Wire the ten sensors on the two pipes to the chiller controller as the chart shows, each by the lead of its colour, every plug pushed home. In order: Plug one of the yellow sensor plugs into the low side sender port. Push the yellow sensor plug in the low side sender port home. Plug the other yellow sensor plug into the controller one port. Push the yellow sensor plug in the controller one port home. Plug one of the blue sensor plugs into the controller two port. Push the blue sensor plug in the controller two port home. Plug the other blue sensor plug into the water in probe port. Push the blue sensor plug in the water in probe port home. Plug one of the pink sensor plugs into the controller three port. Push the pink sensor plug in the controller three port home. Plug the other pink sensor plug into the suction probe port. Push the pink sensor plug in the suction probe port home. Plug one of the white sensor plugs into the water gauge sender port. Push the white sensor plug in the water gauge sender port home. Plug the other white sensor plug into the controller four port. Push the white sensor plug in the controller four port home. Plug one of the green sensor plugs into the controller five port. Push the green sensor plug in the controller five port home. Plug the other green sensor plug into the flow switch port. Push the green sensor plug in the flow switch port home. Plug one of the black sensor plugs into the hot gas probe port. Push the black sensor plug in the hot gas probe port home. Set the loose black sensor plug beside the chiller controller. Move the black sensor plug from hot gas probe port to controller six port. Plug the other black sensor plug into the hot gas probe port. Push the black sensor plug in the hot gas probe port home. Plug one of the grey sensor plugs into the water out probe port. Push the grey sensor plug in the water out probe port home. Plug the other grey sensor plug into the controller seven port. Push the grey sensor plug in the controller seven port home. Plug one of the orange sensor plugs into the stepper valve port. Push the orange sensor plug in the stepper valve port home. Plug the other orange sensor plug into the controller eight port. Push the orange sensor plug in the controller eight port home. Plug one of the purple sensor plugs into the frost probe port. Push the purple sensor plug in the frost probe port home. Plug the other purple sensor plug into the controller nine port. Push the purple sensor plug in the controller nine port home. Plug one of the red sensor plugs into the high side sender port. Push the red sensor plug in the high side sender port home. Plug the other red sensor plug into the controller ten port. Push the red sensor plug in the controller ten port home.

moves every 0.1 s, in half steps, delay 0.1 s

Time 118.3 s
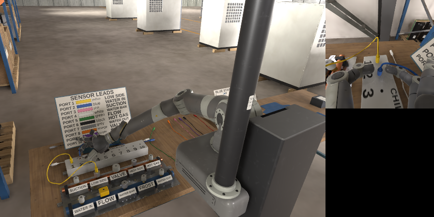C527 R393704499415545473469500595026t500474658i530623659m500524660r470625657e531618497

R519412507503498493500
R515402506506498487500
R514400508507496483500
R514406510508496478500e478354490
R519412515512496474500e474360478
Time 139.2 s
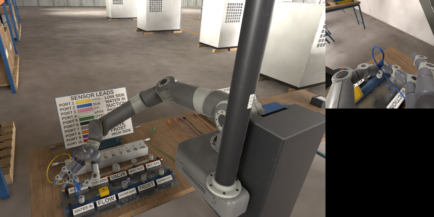C527 R415693433485555418403507522005t500486655i530594677m500514663r470593677e509602490

R504512499499500508500
R504522499498500511500t500507497m500483489r500501500
R504530501498500513500t500506497m500484489e519538505
R504530501500500510500t500507497i500501499m500483488
R504526501499500506500
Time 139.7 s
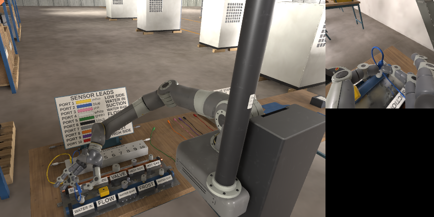C527 R416698433481553417402500522005t500485656i530594677m500514663r470595676e512608490

R502522500t500506498m500484489
R500518498
R500514500m500484489
R502512502
R502512502t500509494m500482488
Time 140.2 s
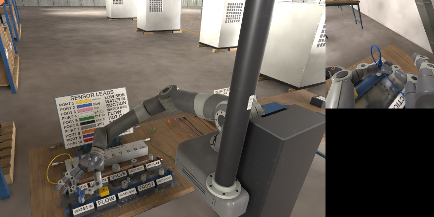C527 R416703433480552417402497522006t500484658i530595676m500513662r470595676e512612490

Rt500511493m500480487
R502508500t500513491m500478485
Rt500515490m500477484
Rt500517489m500474482
Rt500518488m500474481
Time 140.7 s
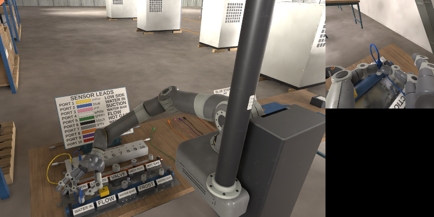C527 R416704433480552417403497522006t500483659i530595676m500512660r470595676e512613489

Rt500514491m500479487
Rt500505497m500492496
Rt500499500m500501500
Rt500498500m500502500
Rt500496500m500504500
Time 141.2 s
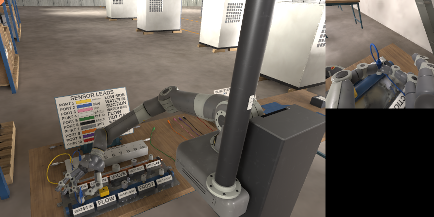C527 R416704433480552417403497522006t500483659i530595676m500512660r470595676e512613489

Rt500494500m500505500
Ri500514493m500506500r500515492
Rt500498499i500517491m500504500r500517491
R500500502500500502500i500517490r500520487
Ri500516489r500516489
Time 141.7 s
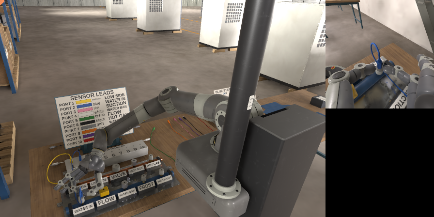C527 R416705433480552417403497522018t500478658i530608669m500519660r470608669e512613489

R500498500i500513490r500513490
R499498496i500510492
R497496494r500503497
R496494490r500503497
R496494487i500502499
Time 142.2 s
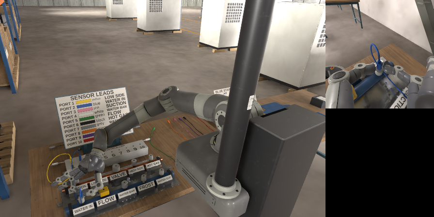C527 R416704432479552417403496522018t500478658i530623658m500519660r470621660e512613489

R496494489r500505496
R499494492
R499498496r500503497
hold
R500500500
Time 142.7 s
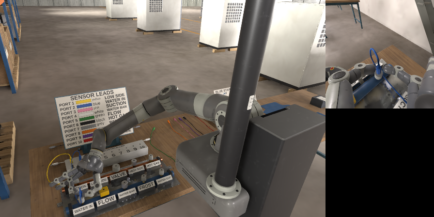C527 R415703430479552417403496522018t500478658i530625657m500519660r470625657e512612489

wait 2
Rt500505500m500495500
hold
Rt500505500m500495500
Rt500499500m500495500
Rt500504497i500497503m500491495r500497503
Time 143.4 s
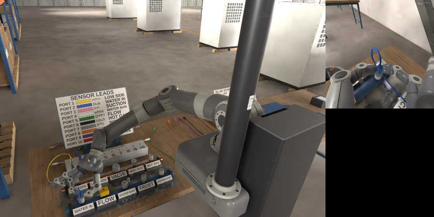C527 R415703430479552417403496522011t500481658i530625657m500516661r470625656e512612489

Rt500511493i500494505m500481488r500493506
Rt500517489i500493506m500476482
Ri500492506m500477484r500492506
R500500500i500492506m500476485r500492506
R500504502t500515492i500492506r500492506
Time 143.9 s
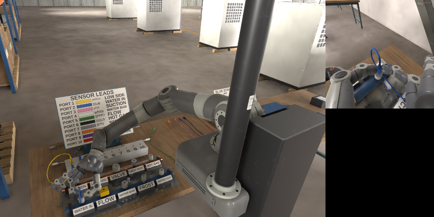C527 R415703430479552417403496522007t500483656i530617664m500513659r470617663e512613489

R500508502i500492505r500492505
R500514502i500492505r500492505
R502520502i500492505r500492505
R502520502i500492505r500492505
R500520502i500492504r500492505
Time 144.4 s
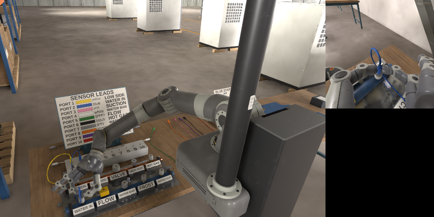C527 R415704430479552417403496522007t500483656i530605672m500513659r470605671e511614489

hold
hold
R500506502i500496501r500499500
R502502502
R502500502
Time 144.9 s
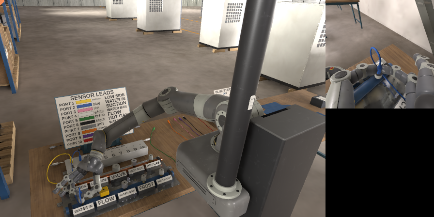C527 R415705430479552417403496522007t500483656i530597675m500513659r470598675e511614489

R500498502r500498501
R500496502
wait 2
Rt500508496m500486493
Rt500500499m500499500r500501500
Rt500499500m500501500
Rt500498499m500502499
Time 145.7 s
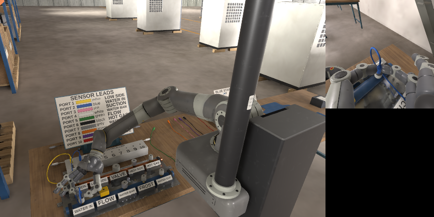C527 R415704430479552417403496522011t500481657i530594676m500515661r470597676e511613489

Rt500497499m500503499
Rt500493499i500509496m500508499r500507496
Rt500492501i500516492m500508500r500513492
Rt500495501i500521488r500515491
Rt500498501i500519487r500515490
Ri500514490r500514489
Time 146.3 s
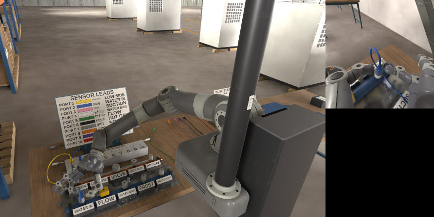C527 R415704430479552417403496522026t500474657i530609669m500523660r470608670e511613489

R502498502i500509493r500511491
R503494504i500505496r500508493
R502482512r500505496
R505464519
R506444523500502498500t500501500i500501499
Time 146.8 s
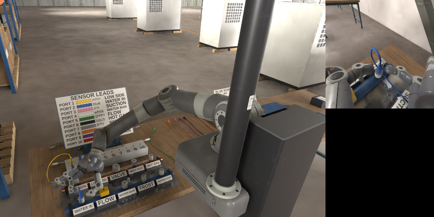C527 R415702432479552417403496522027t500474658i530623658m500524660r470623658e512612490

R506426525502502498500e522448523
R506414521503506495500e531436525
R507406515507512493500m500499500
R512406512508516488500
R520410513511522484500
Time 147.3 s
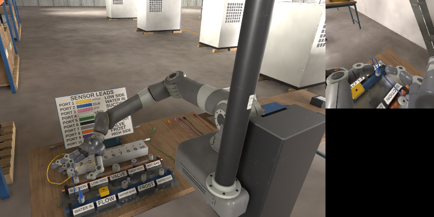C527 R417681438476556421404499528026t500475657i530624657m500524660r470625657e519594496

R533420515511524482500
R548434520511524482500
R564452528511526480500
R576468532510526478500
R583484535510526478500
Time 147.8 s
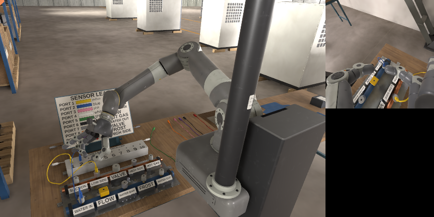C527 R430661444469570436416512553025t500475657i530624657m500523660r470625657e536557496

R587494536508524478500
R590502537508524478500e551434479
R590508539508524476500
R592510539506524477500
R592512537506526477500
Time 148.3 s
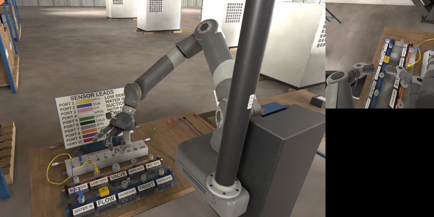C527 R455661455471582450436522574025t500475657i530624657m500523660r470625657e550537490

R592514539506526477500
R594516541506524477500
R594516539506524477500
R594516539506524477500
R592516539504524477500e516472473
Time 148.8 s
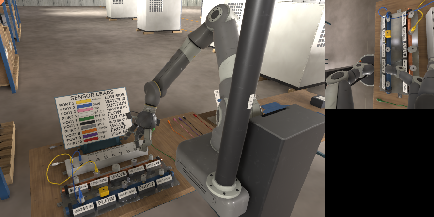C527 R482665466478590462463528588025t500475657i530624657m500523660r470625657e557524481

R592516541504524477500e512478478
R592516541506524477500e506478479
R592516541506524477500e501480480
R592518539504524477500
R592518541504524477500
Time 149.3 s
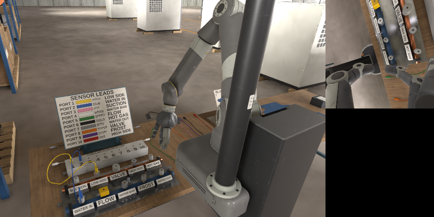C527 R508670478489595470492529595025t500475657i530624657m500523660r470625657e561519475

R593518543506524477500
R593516543506524475500
R590516541506524475500
R590518541504524475500
R590518541504524475500e490512512
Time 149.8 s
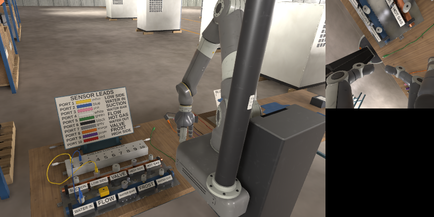C527 R535675489503597475523524594025t500475657i530624657m500523660r470625657e559518475

R588520540504524473500e487516516
R586520540504524473500
R584520538504524473500
R582522539502524473500
R580524539500526474500
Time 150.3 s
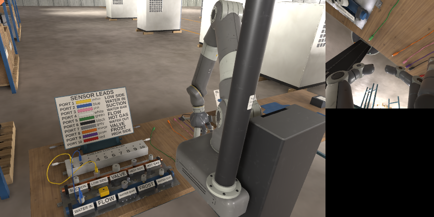C527 R557679499517595475548514587025t500475657i530624657m500523660r470625657e558523479

R578526539500526474500
R575530538500524474500
R571538535500524474500
R567546533498524476500e494572548
R560552530496524476500e498582549
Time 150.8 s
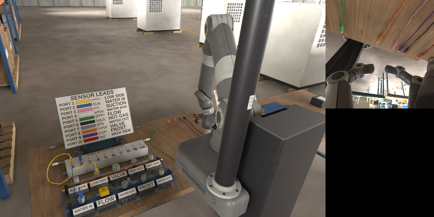C527 R579687508532589467571501571025t500475657i530624657m500523660r470625657e554536489

R555558527494524477500
R547560524494522479500
R538556520497516484500
R529546513498510490500
R519530507499506494500
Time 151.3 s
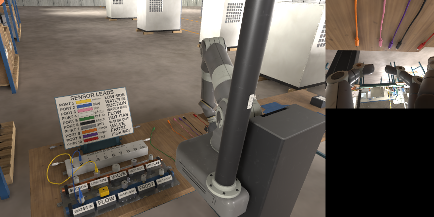C527 R594702515539580454584489554025t500475657i530624657m500523660r470625657e555560501

R511516504
R502506502502500498500
hold
hold
hold
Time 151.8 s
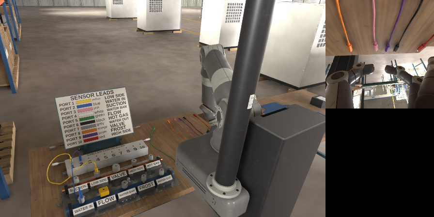C527 R597707516540578453585487551025t500475657i530624657m500523660r470625657e555566503

hold
R500508498500498500500
R498520498500496500500
R498538498500494500500
R497552496500492500500
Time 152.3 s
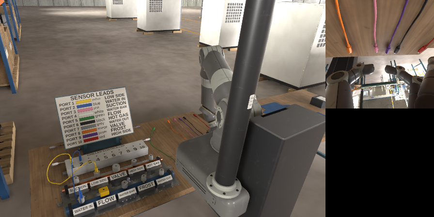C527 R597711516542578454584487553025t500475657i530624657m500523660r470625657e554570503

R497556496500490500500
R498554498500492500500
R498542498
R500530498
R500516500
